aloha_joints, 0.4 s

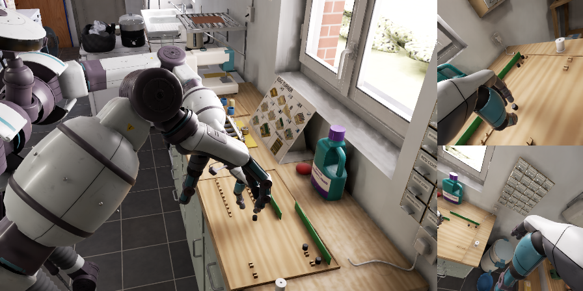R joints 97 72 -46 112 78 -94 34, 621 -424 479, 0 0 -100, 100 0 0, 119, tips 21 -14 152, 30 130 154, 6 130 155. L joints 108 32 -112 101 50 -50 71, 748 13 69, 0 0 -100, -95 31 0, 29, tips 21 -33 153, 30 -83 155, 6 -83 154. Torso joints 523. Base. Camera 587 -962 922, 4 85 -52, 100 -4 1
[1.885, 0.566, -1.954, 1.759, 0.867, -0.873, 1.232, 0.24, 0.021, -0.033, 0.153, 0.030, -0.083, 0.155, 0.006, -0.083, 0.154, 1.697, 1.265, -0.803, 1.948, 1.363, -1.636, 0.588, 1.00, 0.021, -0.014, 0.152, 0.030, 0.130, 0.154, 0.006, 0.130, 0.155, 0.523, 0.000, 0.000, 0.000]

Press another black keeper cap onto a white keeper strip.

[1.875, 0.554, -1.952, 1.736, 0.866, -0.867, 1.229, 0.24, 0.022, -0.033, 0.153, 0.030, -0.082, 0.154, 0.006, -0.082, 0.155, 1.697, 1.265, -0.803, 1.946, 1.363, -1.635, 0.587, 1.00, 0.021, -0.013, 0.152, 0.030, 0.130, 0.154, 0.006, 0.130, 0.155, 0.523, 0.000, 0.000, 0.000]
